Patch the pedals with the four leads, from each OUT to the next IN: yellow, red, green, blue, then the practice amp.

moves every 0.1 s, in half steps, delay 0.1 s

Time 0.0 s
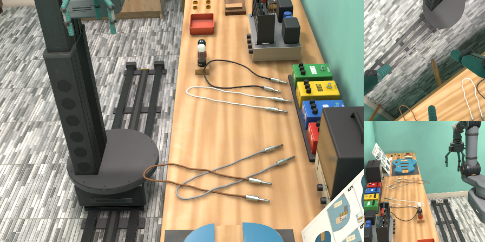C536 R423652583500600500505500600128e422558639

hold
B500498500
B500492500
B500484500
B500475500
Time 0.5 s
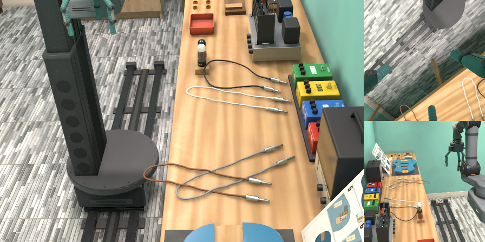C536 R423652580500600500505500600128e422558635

B500468500
B500461500
B500454500
B500448500
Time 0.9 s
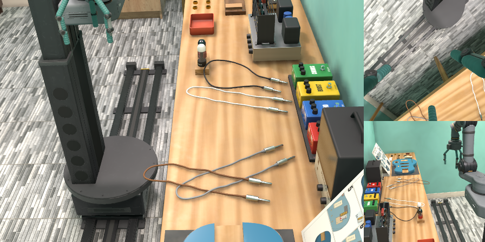C536 R422652564500600500505500600128e421558619

B500443500
B499439500
B499435500
B500432501
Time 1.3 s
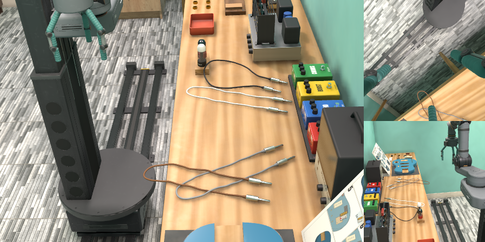C536 R420652537500600500505500600128e420558593

B500430501
B500429500
B500429500
B500430500
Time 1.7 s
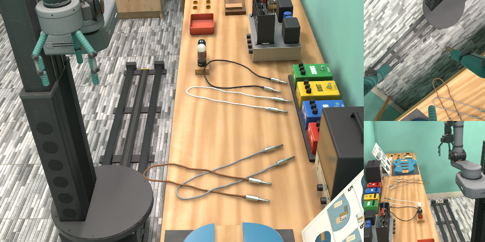C536 R419652506500600500505500600128e419558562

B500432500
B499435500
B499438500
B500443500
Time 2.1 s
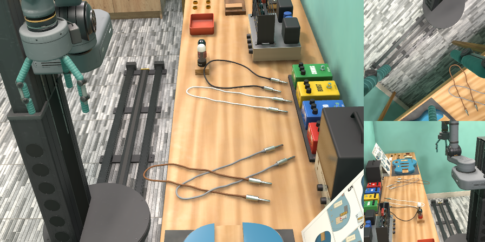C536 R418652477500600500505500600128e417558533

B500448500
B500454500
B500460500
B500468500
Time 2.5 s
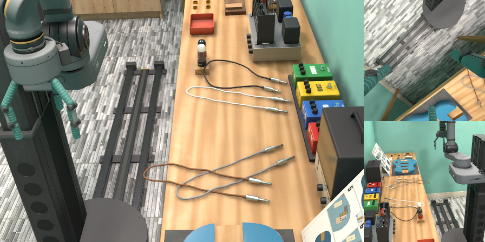C536 R417652456500600500505500600128e416558512

B500475500
B500483500
B500491500
hold
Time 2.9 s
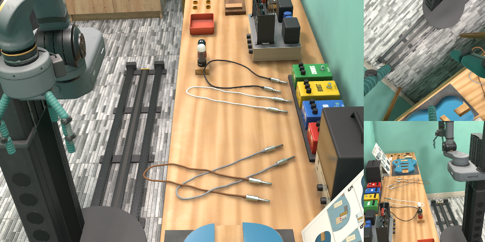C536 R417652449500600500505500600128e416558505

hold
hold
hold
hold
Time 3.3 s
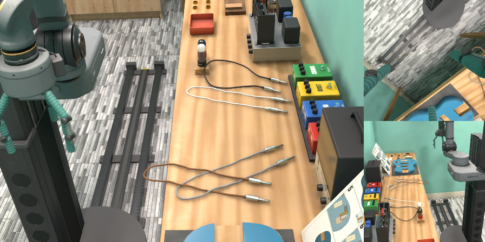C536 R417652449500600500505500600128e416558504

hold
R506502497
R515504491498502498500
R524508484494502497500
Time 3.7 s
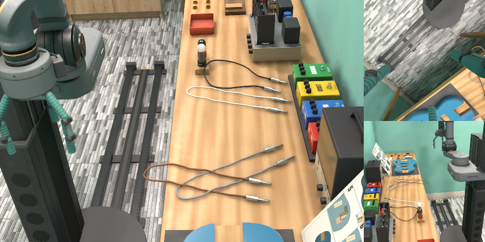C536 R418652448501600500506500600128e416558504

R534512477492504495500e499500492
R545514474493504493500e495502485
R555516471491506491500e500502484
R567518469489508489500e506502484
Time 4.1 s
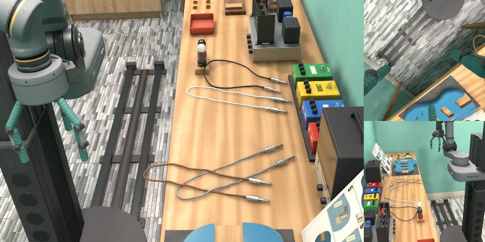C536 R427655442505600494509506599128e417559501

R581520470489510487500e508504483
R593522471487512485500e510506481
R603522476488514481500e512504481
R612522483490516477500e516504481
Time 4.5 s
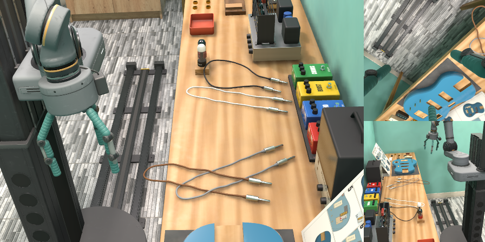C536 R444660437512598486518511598128e419560497

R618520490490518475500e520506482
R625520498493522473500e523508486
R628518511495524471500e525510488
R628518523497524470500e529510491
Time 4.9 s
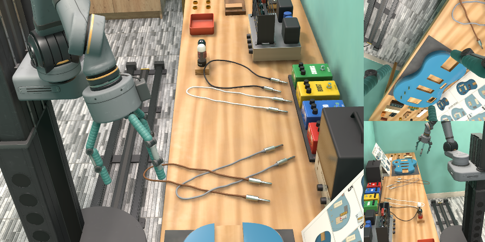C536 R473665435528593477537512592128e426562492

R625516533499526468500e531510495
R620514544501526466500e534512501
R611514553503528466500e535514508
R604512561505528466500
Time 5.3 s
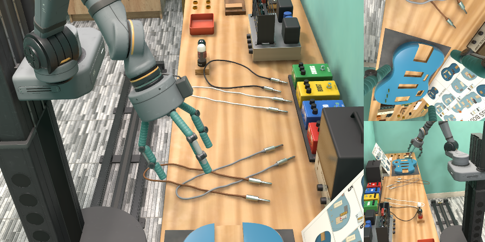C536 R499669444543585470556501583128e435564493

R596510570507528467500
R583508575509526467500
R571506577509524469500
R557504576509522469500
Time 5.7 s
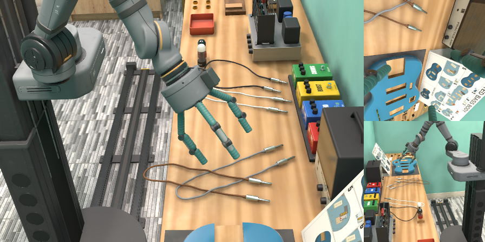C536 R517671459555576465570481569128e444568498

R549504577509520471500e526524539
R539504576511518471500e520520540
R527500573511516473500e520520542
R519498570509514475500e514518546
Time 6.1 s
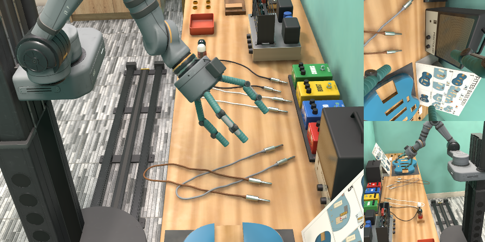C536 R525672473564567461573464558128e448571505

R516496566506512477500
R510496561506510477500
R506494557506506479500
R501494548506504482500
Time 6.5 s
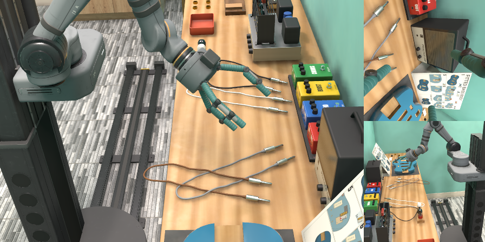C536 R528671487571556458570448549128e451575515

R500494542506504484500
R500494536503504486500
R499494528503502490500
R498496520503500494500
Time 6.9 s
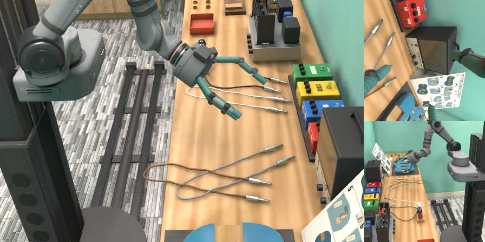C536 R528669496576549458565438545128e452577523

R499498512500500496500
hold
hold
R500500500
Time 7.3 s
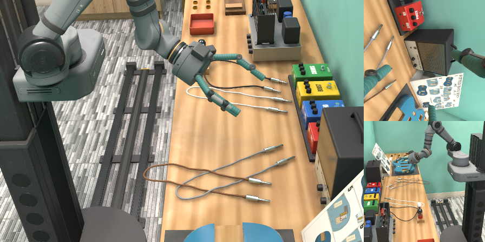C536 R528669498577548458563437545128e452578524

hold
R500500500500500500460
R503506512506502499460
R505512533514508497460
R509518555517510496460
R515524572519510496460
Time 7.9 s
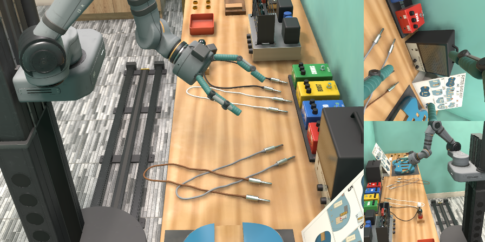C536 R528670501577549458564434540117e453578526

R516532582519510496460
R516534586519510496460
R514536584519510496460
R514538586519510496460
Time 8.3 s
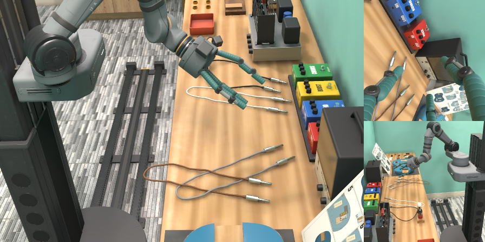C536 R532677520575552459564427523077e459584541

R514542584520510496460
R514544582520510496461
R512546580519510496500
R512548580519510496500
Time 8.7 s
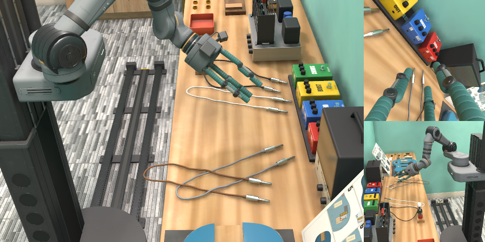C536 R535687538573556461562422507041e463592554

R515554576520510496500
R513558572520510496500
R510558561519510496500
R509554553519508496500
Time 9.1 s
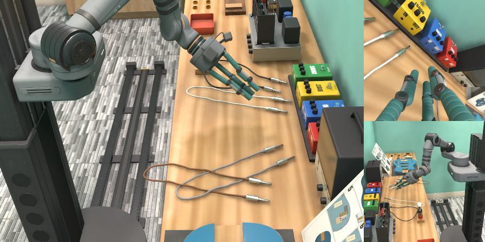C536 R538697552572558463560420492024e467600563

R506548541520508496500e504540517
R503538526520510496500
R503522514514506497500
hold
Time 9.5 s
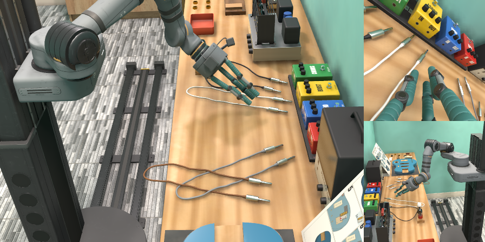C536 R539708562571561466555421475024e468611568

R500500502502500500500
hold
R500500500
R510502497
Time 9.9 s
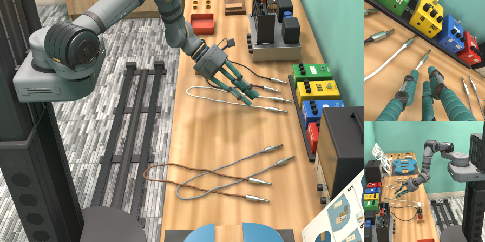C536 R539709563571561466555421473024e468610568

R523502494
R537506494500498500500
R549514493
R545524492
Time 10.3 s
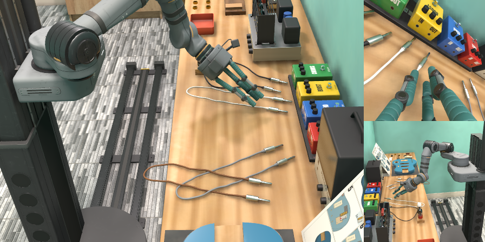C536 R544709562572561467555421474024e471612567

R533530495
R516526498
R506518499
R502512500
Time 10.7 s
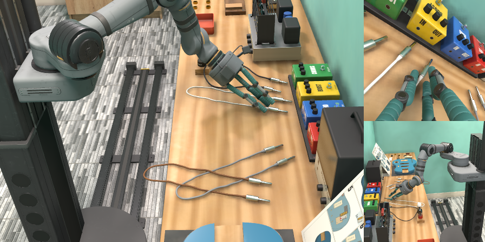C536 R551715560571561467556421474024e477618566

R502512500500500500476
R502514500
R502518500
hold
